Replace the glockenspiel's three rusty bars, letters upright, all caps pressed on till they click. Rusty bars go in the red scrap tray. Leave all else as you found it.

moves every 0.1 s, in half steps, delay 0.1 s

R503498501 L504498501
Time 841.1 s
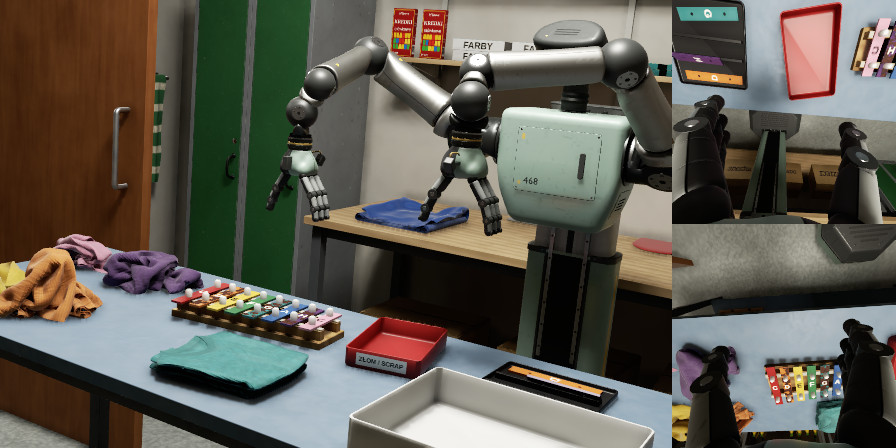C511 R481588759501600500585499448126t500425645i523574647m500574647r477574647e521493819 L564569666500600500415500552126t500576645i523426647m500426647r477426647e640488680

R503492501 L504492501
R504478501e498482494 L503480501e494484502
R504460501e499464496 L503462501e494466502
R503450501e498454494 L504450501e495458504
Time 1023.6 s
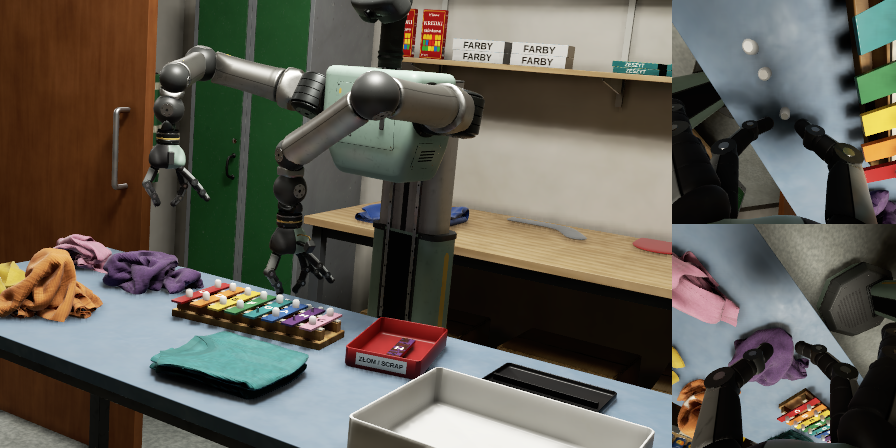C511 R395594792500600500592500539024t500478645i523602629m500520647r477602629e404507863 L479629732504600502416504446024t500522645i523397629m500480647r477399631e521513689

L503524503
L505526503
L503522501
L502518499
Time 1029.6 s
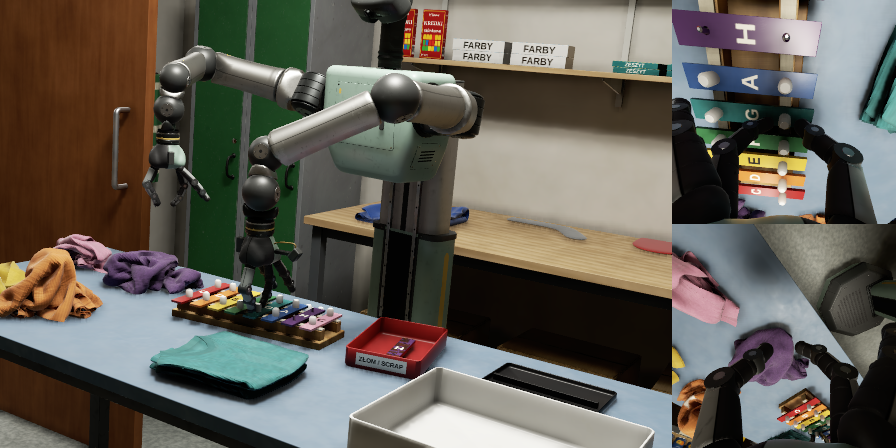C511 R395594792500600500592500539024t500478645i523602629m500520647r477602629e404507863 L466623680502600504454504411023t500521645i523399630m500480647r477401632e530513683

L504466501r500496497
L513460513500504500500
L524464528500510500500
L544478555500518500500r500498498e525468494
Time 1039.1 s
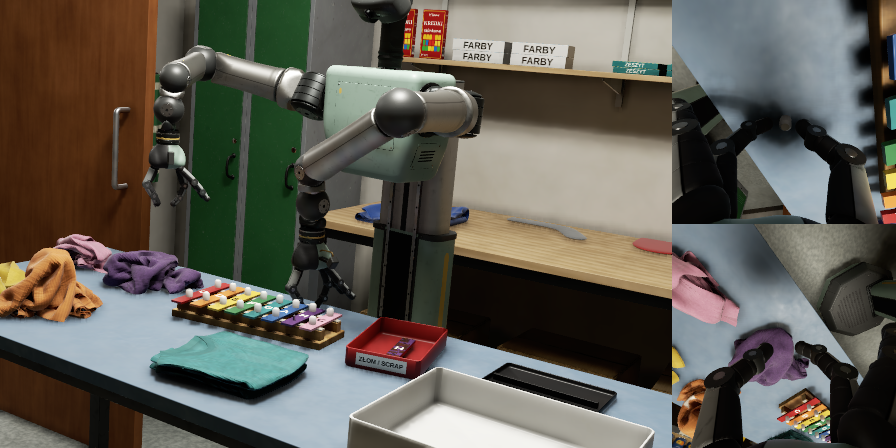C511 R395594792500600500592500539024t500478645i523602629m500520647r477602629e404507863 L492636725504600502416504446025t500522644i523400632m500480646r477399631e533521681

Lt500499500i500501501r500502502
Li500504503m500501500
Li500502501
Lt500499500r500501501
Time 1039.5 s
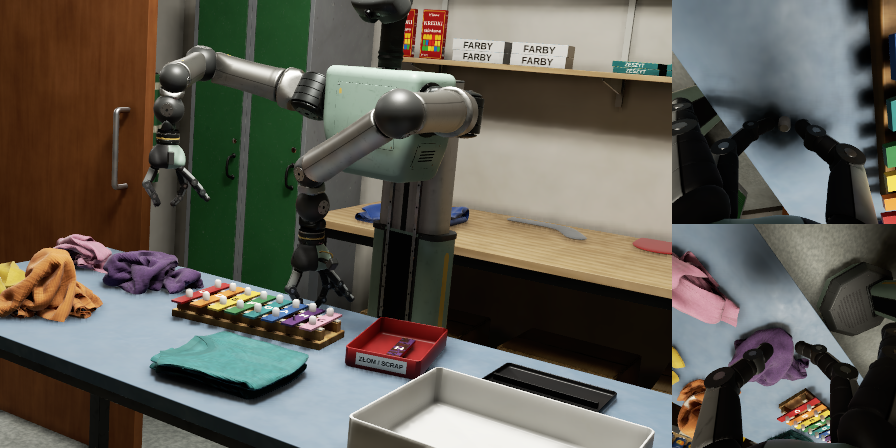C511 R395594792500600500592500539024t500478645i523602629m500520647r477602629e404507863 L492636725503600502416504446022t500522644i523403634m500482646r477401632e533521681

L505500503i500502501
hold
Lt500499500
Li500501501
hold
Lt500499500
hold
Lm500501500
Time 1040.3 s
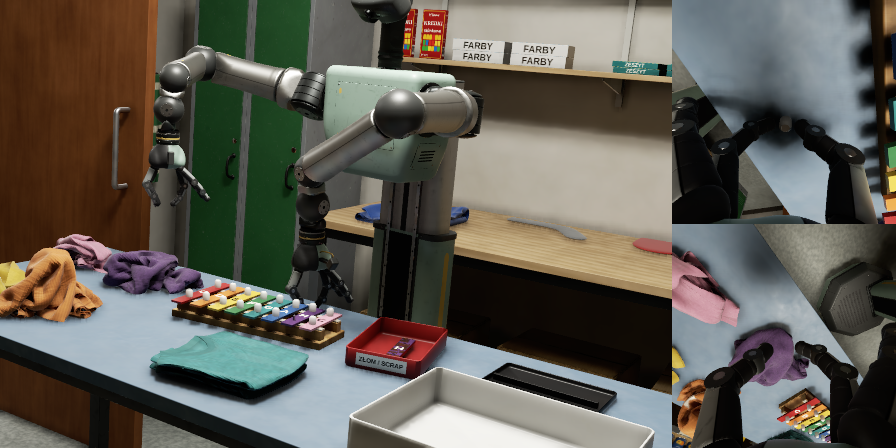C511 R395594792500600500592500539024t500478645i523602629m500520647r477602629e404507863 L493636725504600502416504446019t500520644i523405635m500483646r477402633e533521681

hold
L503498501
Lt500499500
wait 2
L502498499t500501501i500492494m500499501r500496496
Lt500498501m500503501
Lt500497501
Lt500496500m500505500
Lt500495500m500505500
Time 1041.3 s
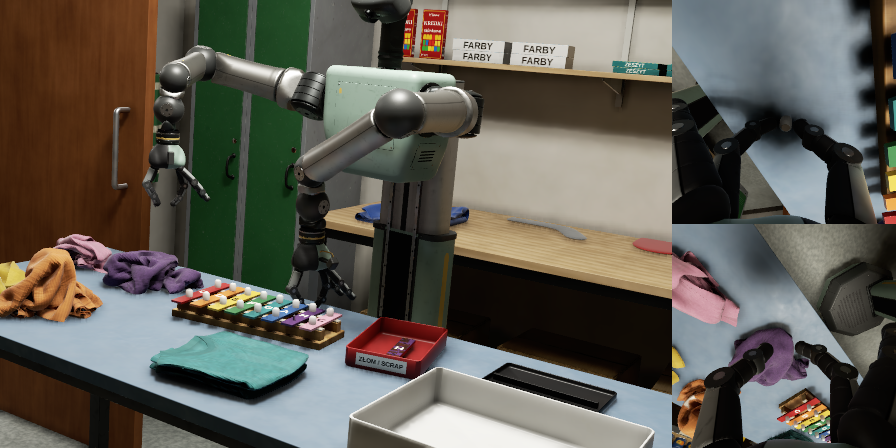C511 R395594792500600500592500539024t500478645i523602629m500520647r477602629e404507863 L492636725504600502416504446016t500519645i523398629m500485647r477401633e533521681

Lt500495500m500505500
L503496501t500500501m500501500
L503488501t500499499i500501501m500504498r500497497
L502476499i500503502r500498499
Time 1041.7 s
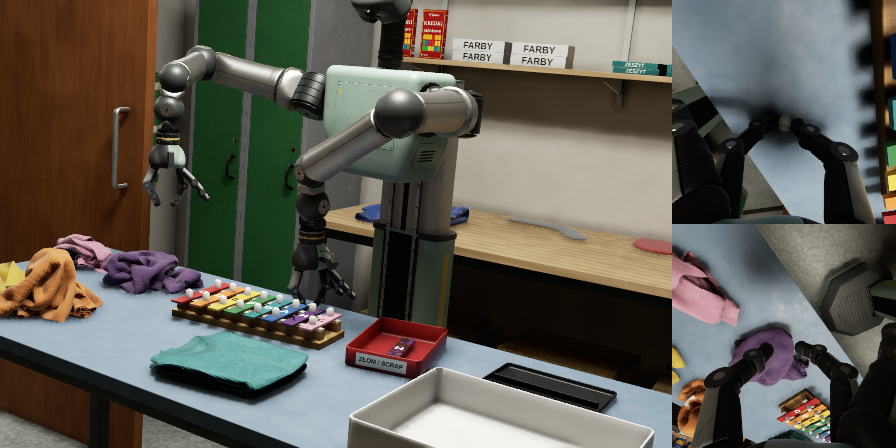C511 R395594792500600500592500539024t500478645i523602629m500520647r477602629e404507863 L493635725504600502416504446012t500517646i523397629m500487647r477402633e533520681

L502462499t500496498i500503503m500506498r500499499e503468501
L502448499500498500500t500496499i500503502m500504499r500499499
L500428494500494500500i500504503r500501500
L499418479500490500500r500503502
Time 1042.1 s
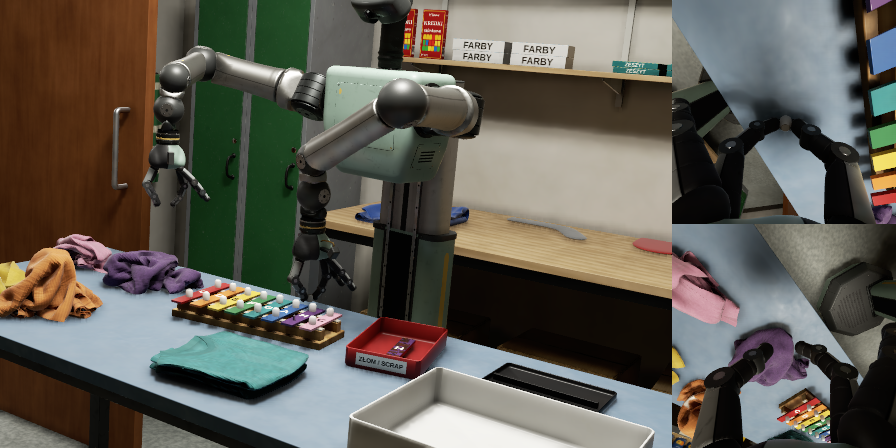C511 R395594792500600500592500539024t500478645i523602629m500520647r477602629e404508863 L492626725504600502416504445011t500517645i523401632m500488647r477401632e536512680

L495440442500482500500
L493468405500472500500i500502502m500505498r500502502
L491490387500470500500
L491498385500472500500e538500487
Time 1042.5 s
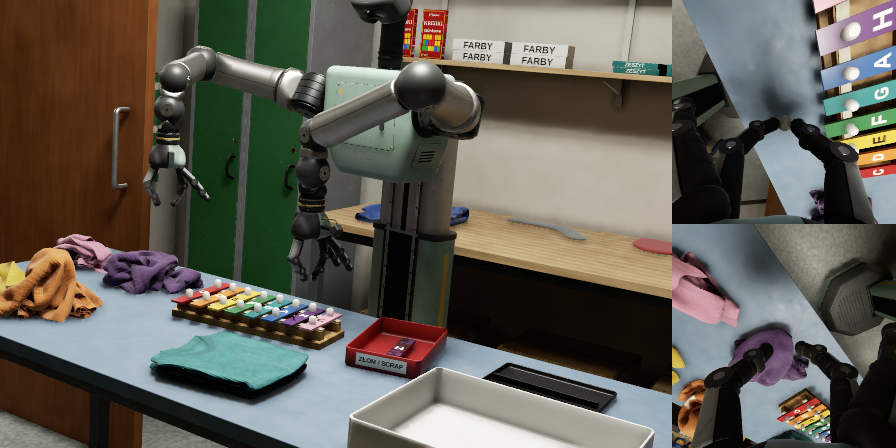C511 R395594792500600500592500539024t500478645i523602629m500520647r477602629e404508863 L491615713503600503424504435011t500516645i523404634m500488647r477404634e544507678

L489500386500472500500e527502491
L489500387500472500500i500500499e517504494
L491500391498472501500e506506498
L493500397497474499500
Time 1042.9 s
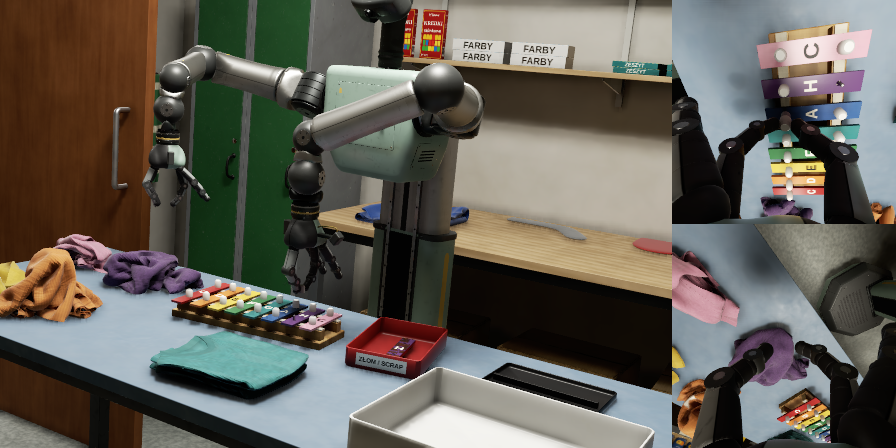C511 R395594792500600500592500539024t500478645i523602629m500520647r477602629e404507863 L488615685503600504442505418011t500516645i523405636m500488647r477404635e552507675

L496508425498480501500i500499500
L499518452498486501500
L501514478
Li500500499
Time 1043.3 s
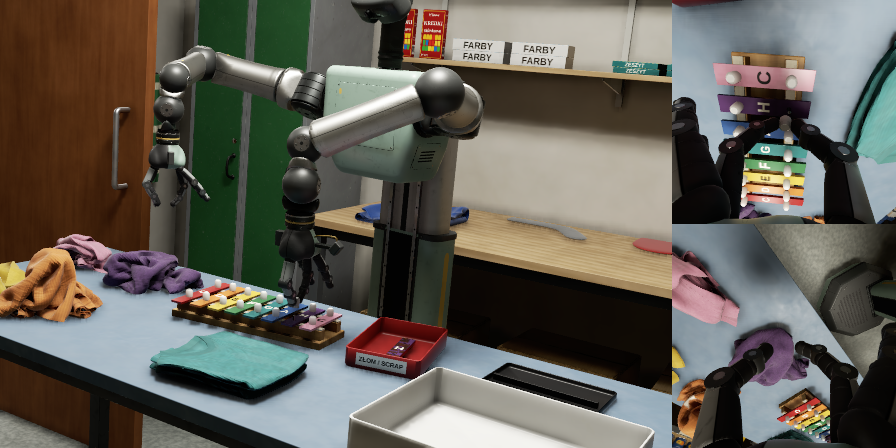C511 R395594792500600500592500539024t500478645i523602629m500520647r477602629e404507863 L487617670502600504454505411011t500516645i523403634m500488647r477405635e551510675

Li500498498
hold
Li500501501
hold
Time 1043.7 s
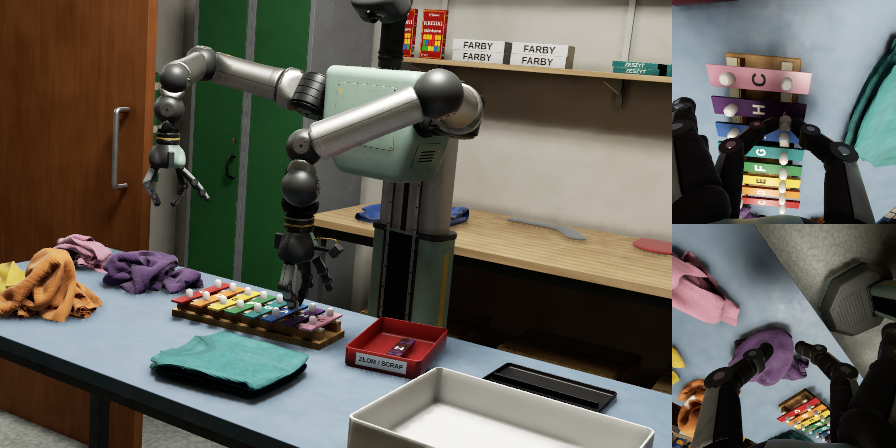C511 R395594792500600500592500539024t500478645i523602629m500520647r477602629e404507863 L486617670502600503454504411011t500516645i523402633m500488647r477405635e551510675

L501504502
L499514504
L499520504
L501518502
